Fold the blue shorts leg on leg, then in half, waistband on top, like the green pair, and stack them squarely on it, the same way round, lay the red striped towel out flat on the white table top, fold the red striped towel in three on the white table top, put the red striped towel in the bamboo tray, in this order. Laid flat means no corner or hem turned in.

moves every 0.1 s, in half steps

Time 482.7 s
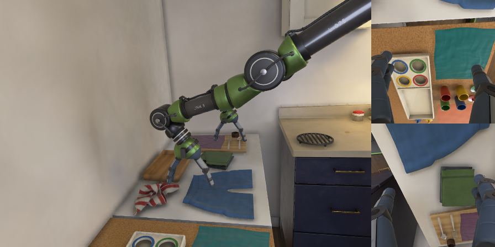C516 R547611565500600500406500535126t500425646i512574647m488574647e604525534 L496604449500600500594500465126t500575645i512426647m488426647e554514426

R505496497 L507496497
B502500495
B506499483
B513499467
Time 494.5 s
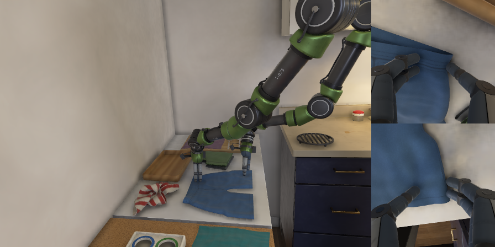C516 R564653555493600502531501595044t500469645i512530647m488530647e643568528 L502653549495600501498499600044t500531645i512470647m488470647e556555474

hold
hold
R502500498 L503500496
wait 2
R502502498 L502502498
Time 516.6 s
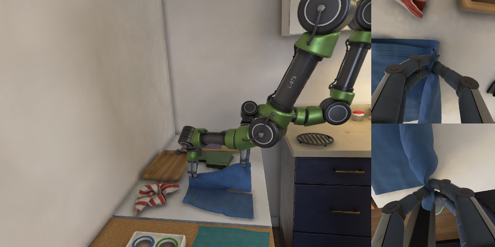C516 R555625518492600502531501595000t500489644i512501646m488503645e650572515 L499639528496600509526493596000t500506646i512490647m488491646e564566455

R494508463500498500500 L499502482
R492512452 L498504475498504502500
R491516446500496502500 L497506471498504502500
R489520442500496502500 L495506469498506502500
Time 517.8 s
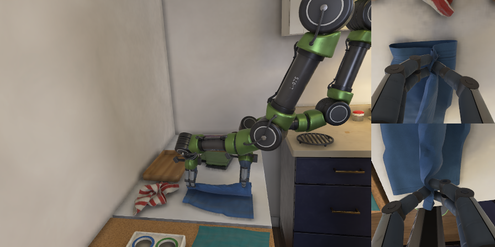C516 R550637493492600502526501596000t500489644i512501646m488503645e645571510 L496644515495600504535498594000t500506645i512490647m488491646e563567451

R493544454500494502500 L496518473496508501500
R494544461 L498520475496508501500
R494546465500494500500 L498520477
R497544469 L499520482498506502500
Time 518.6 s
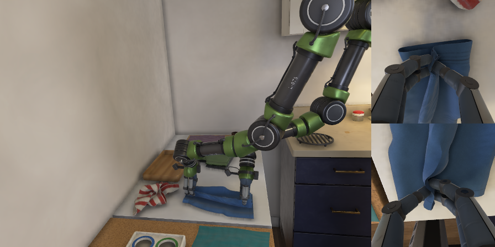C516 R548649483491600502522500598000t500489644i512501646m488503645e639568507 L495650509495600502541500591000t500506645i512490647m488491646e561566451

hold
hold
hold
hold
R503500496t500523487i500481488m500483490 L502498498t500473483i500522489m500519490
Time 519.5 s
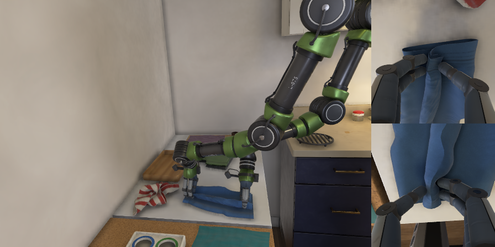C516 R547651481491600501522500598026t500477645i512520646m488520646e638568506 L494651507495600502542501591027t500522645i512478646m488478646e561566450

R500498490t500488502i500515501m500514501 L502498490t500514501i500488501m500489501
R500498490t500496500i500505500m500505500 L500498490t500505500i500496500m500496500
R499498492 L500498490t500500501
R499498492i500499500 L500498490t500498500i500502500m500502500
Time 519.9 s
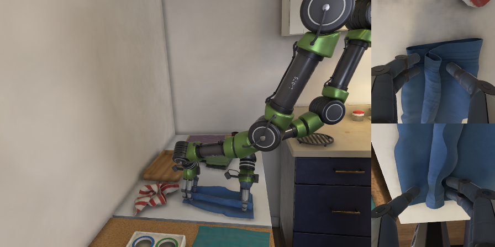C516 R547651480491600501522500598043t500469645i512529646m488529646e637568506 L494651506495600501542501591043t500531645i512470646m488471647e561567450

R500498490 L500498490t500494499i500505499m500505499
R502498490 L500498490t500492498i500506499m500506499
R502498490 L500498490t500495499
R502498490 L500498490
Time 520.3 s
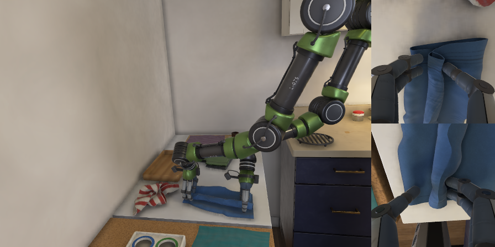C516 R546651478491600501522500598042t500470645i512529646m488529646e637568505 L493651504495600501542501591031t500524644i512476646m488476646e561567449

R500498490 L502498490
R500500490 L501498492t500501501i500500501
R499500492 L501498492m500500501
Lt500501501
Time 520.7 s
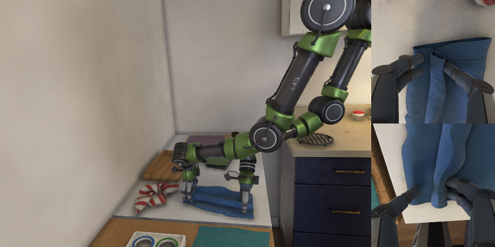C516 R546651477491600502522500598042t500470645i512529646m488529646e636567505 L493651503495600501542501591032t500525645i512476646m488476646e562567448

hold
R502498498
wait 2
R503498496 L503498496
R501498492 L501496494
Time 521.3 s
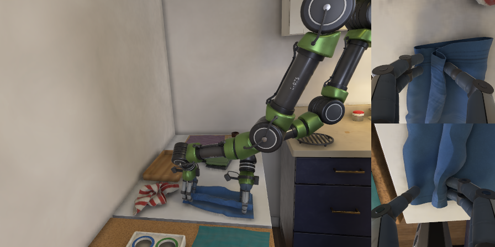C516 R546651477491600501522500598042t500470645i512529646m488529646e636567504 L493651503495600501542501591032t500525645i512476646m488476647e562567448

R500496486 L500496490
R497496481 L498496486
R496496475 L499496482
R497496471 L499496480
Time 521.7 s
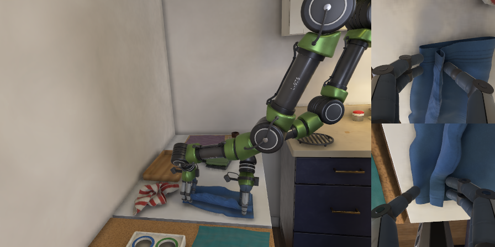C516 R545651473491600501522500598042t500470645i512529646m488529646e635567504 L493651500495600501542501591032t500525645i512476647m488476647e562567447

R497496467 L498496477t500504500i500496500m500496500
R497496467 L498494477t500505500i500495500m500495500
R495496467 L498494475
R495496467 L498496475
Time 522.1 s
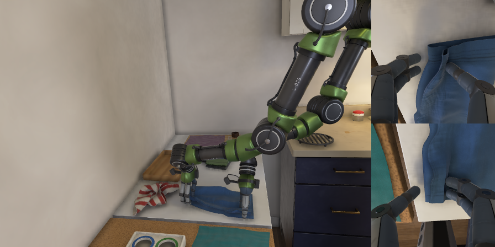C516 R544650468491600502522500598042t500470645i512529646m488529646e633566502 L492650497495600502542501591041t500530645i512472647m488472647e563568446

R495496467 L498496475
R495496467 L496496475
R495496467 L496496475
R495496469 L498496475
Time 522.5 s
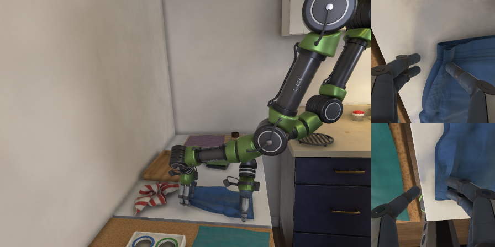C516 R543650464491600502522500598042t500470645i512529646m488529646e631565500 L491650493495600502542501591042t500530645i512471647m488471647e563568445

R497496469 L498496477
R497496471 L498494477
R496490473 L498490477
R498486475 L498486477
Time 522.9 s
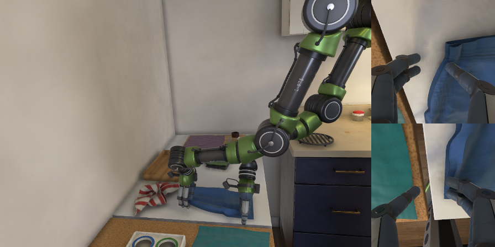C516 R542649459491600502522500598042t500470645i512529646m488529646e629563498 L490649489495600502542501591042t500530645i512471647m488471647e563569443

R497482479 L499482480
R499480482 L499480482
R500482486 L500482486
R502486490 L500486490
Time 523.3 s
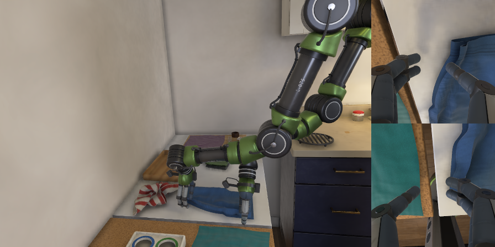C516 R542647456491600501522500598042t500470645i512529646m488529646e629563496 L490647487495600502542501591042t500530645i512471647m488471647e564569442

L501490494
R502494498
hold
hold
hold
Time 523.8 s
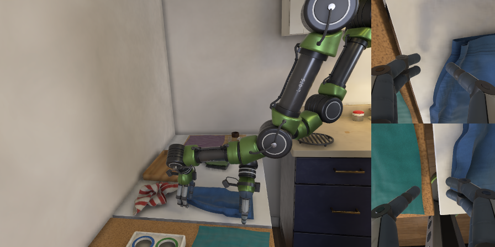C516 R542646456491600501522500598042t500470645i512529646m488529646e629563496 L490646486495600501542501591042t500530645i512471647m488471647e565569442

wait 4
L502498502
hold
hold
hold
R503496507 L500496500499502504500m500501500
R506494511500498500500 L498494502499506506500t500496499i500503499m500503499
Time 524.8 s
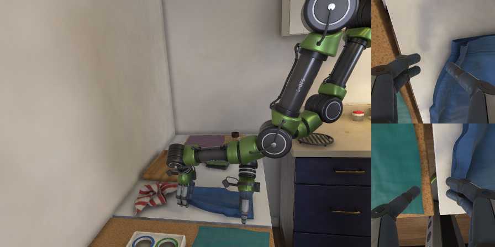C516 R542646456491600501522500598042t500470645i512529646m488529646e629563496 L489646486495600501542501591042t500530645i512471647m488471647e564569442

R507492519 L493492505500510510500t500500501i500501500m500501500
R510488524502498500500 L489490506500514514500t500497500i500503500m500502500
R511486532502498502500 L485488508499520518500t500501500i500500501m500499500
R514484539 L480486509499522520500m500499500
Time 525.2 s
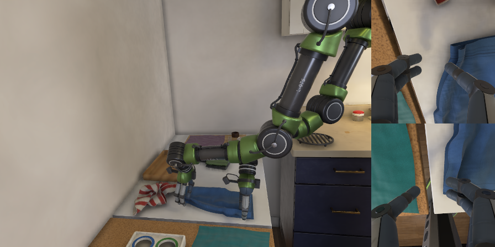C516 R543644460491600502521500598042t500470645i512529646m488529646e631564498 L487645487487599502549505587039t500528645i512473647m488473646e565569442

R517482545502496502500 L476482510500526524500t500501500i500499500
R516478551 L474478512499530528500
R519476556502496500500 L471476514499534530500
R519474558 L471476516499536532500
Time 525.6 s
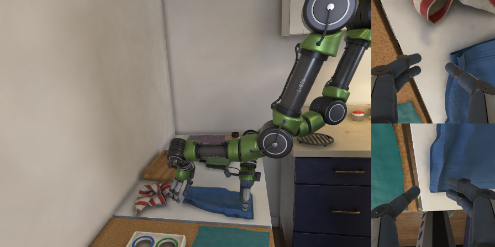C516 R545641468490599502519500598042t500470645i512529646m488529646e636567501 L482642489474596505561513578040t500529645i512472647m488472646e566569442

R521476560502496500500 L471474518499538532500
R518474562 L472474520499538532500
R520476562502496500500 L474474522499538530500
R518474562 L476472522499538530500
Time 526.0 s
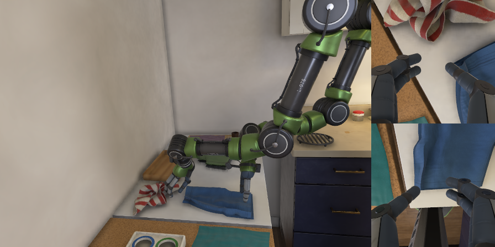C516 R548637477490599503517499599042t500470645i512529646m488529646e641569505 L477638493459591511572525564040t500529645i512472647m488472646e566570443

R521476560502496502500 L478472525497540530500
R518474562502496502500 L480472525497540532500
R521476560 L481472527497540530500
R520474562502496500500 L483470528497540530500
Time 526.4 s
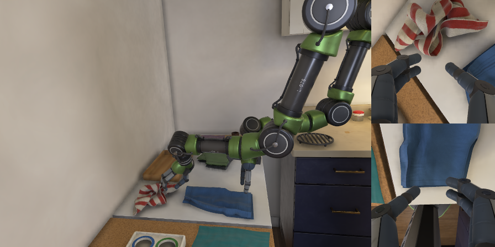C516 R550634487489599503515499599042t500470645i512529646m488529646e645571508 L473634497448583520579538548040t500529645i512472647m488472646e567570443

R520474562502496500500 L485470528495540530500
R520474562502496500500 L487472528495542530500
R518474562502496500500 L491472531495542530500
R519472560 L493472531496542528500
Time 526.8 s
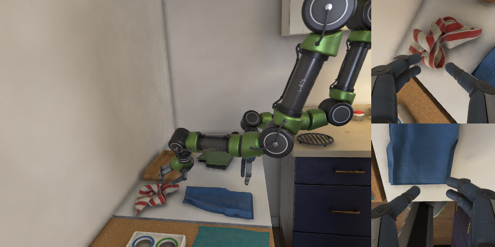C516 R553630496488599504513498599042t500470645i512529646m488529646e648571510 L471629501442575530581551528040t500529645i512472647m488472646e567570444

R521470560502496502500 L495474532494542527500
R520470562 L497474532494542527500
R520476562502496502500 L499474532494542527500
R518480562 L501476533494542527500
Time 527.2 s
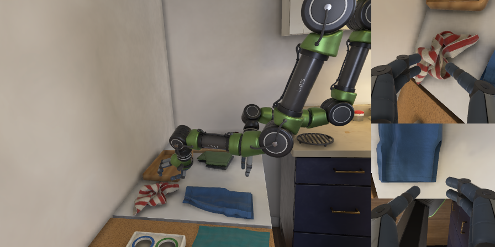C516 R555626506487599504511498599042t500470645i512529646m488529646e650572512 L470625507439568542577563509040t500529645i512472647m488472646e568570444

R520488562502496500500 L505478531494544527500
R520494562502496500500 L507478532492544527500
R521498560502496500500 L509480530492544525500
R521498560502496500500 L511480530492544525500
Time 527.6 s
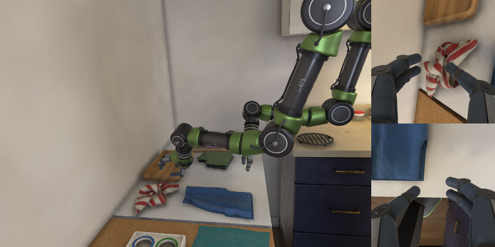C516 R558625515487599504509497600042t500470645i512529646m488529646e652572513 L470622512442561553567574489040t500529645i512472647m488472646e568570445

R518498562 L511482530492544525500
R518498562502496500500 L513484531492544525500
R518498562502496502500 L516486529490544525500
R521498560 L518486529490544525500
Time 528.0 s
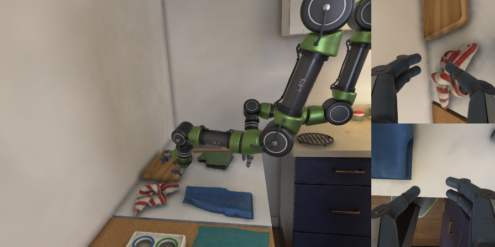C516 R561625525486599504507497600042t500470645i512529646m488529646e653572515 L472620517448557564552580471040t500529645i512472647m488472646e569570445

R521500560502496502500 L520488528488546524500
R521500560 L522490526488546522500
R518500562502496500500 L522492524488546522500
R518498562504496501500 L523496522488544522500
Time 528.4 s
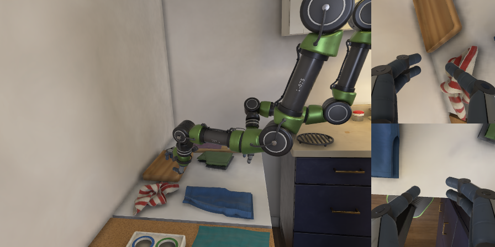C516 R563625534485599505505496600042t500470645i512529646m488529646e653572517 L475619521457555572532583455040t500529645i512472647m488472646e569570446

R520498564 L523498520488544522500
R522498564502496500500 L525500518486544522500
R520500564 L528500517486546522500
R521500560502496502500 L528502517486546522500
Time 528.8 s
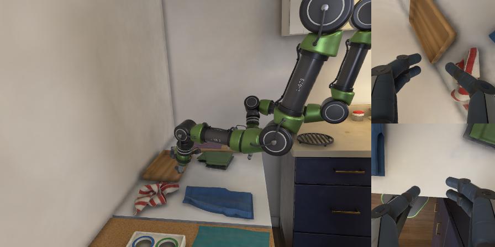C516 R566625544485599505503495600042t500470645i512529646m488529646e653572519 L479619524469556577510582444040t500529645i512472647m488472646e569570446

R517500555 L528504515486546522500
R516498549 L528504513485546520500
R513498545502498500500 L529506511485546520500
R512498538 L527508508485546520500
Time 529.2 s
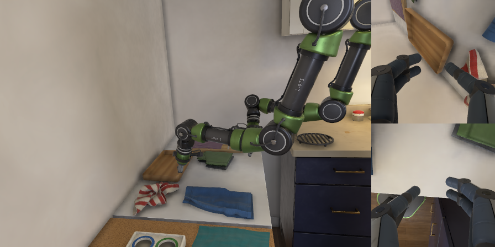C516 R568625552484599506502494600042t500470645i512529646m488529646e652572522 L484620526482559578486577438040t500529645i512472647m488472646e569570447

R511498532502498500500 L527512506484544522500
R510498524 L526512502482544521500
R508498515 L527514498482544521500
R505500507500498500500 L525514496481546519500
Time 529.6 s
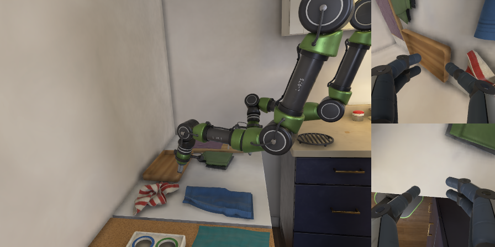C516 R569625556484598506502494600042t500470645i512529646m488529646e652571523 L488622527494565576463569438040t500529645i512472647m488472646e570570448

R504500503 L525516496481546519500
L523516496481546519500
R502498500 L521518493481544519500
L522518491481544519500
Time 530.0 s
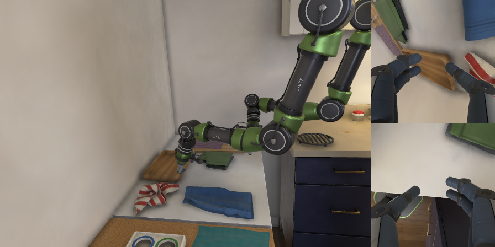C516 R569625556484598506501494600042t500470645i512529646m488529646e651571523 L491625526504573569442558443040t500529645i512472647m488472646e570570448

L520520491479544519500
L520520489479546519500
L516520486477546519500
L515522484477544519500
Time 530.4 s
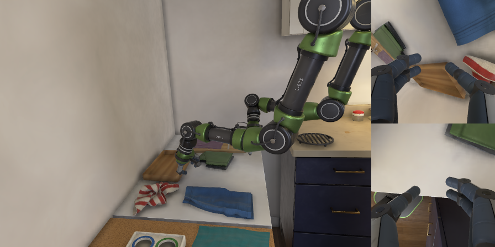C516 R569625556484598506501494600042t500470645i512529646m488529646e651571523 L494628525511580559426547452040t500529645i512472647m488472646e570570449

L513522482477544519500
L511522482477544519500
L509520481477544517500
L506520479475544518500
